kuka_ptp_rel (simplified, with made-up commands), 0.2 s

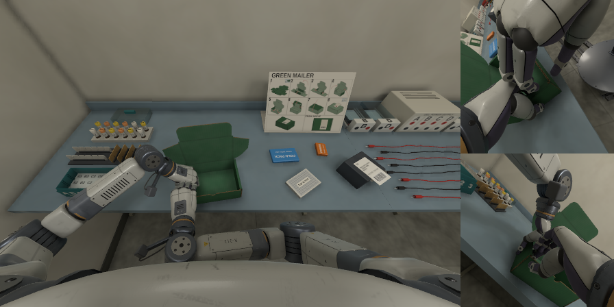R joints 25 -2 -91 107 -44 -95 67, 359 159 87, 54 2 -84, 81 24 53, 30, tips 15 24 124, 21 69 125, 4 69 125, -12 70 122, -27 72 109. L joints 24 46 -41 111 70 -74 -44, 415 173 26, -1 13 -99, -8 99 14, 4, tips 15 -36 124, 21 -55 125, 4 -54 123, -12 -54 120, -27 -55 109. Torso joints 731. Base. Head 0 52. Camera 125 0 636, 62 0 -79, 0 -100 0

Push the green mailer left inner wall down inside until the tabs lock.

R: PTP_REL {A1 0.82, A2 2.95, A3 -0.40, A4 1.50, A5 1.57, A6 4.00, A7 0.17}
R: GRIP(29.7)
L: GRIP(0.0)
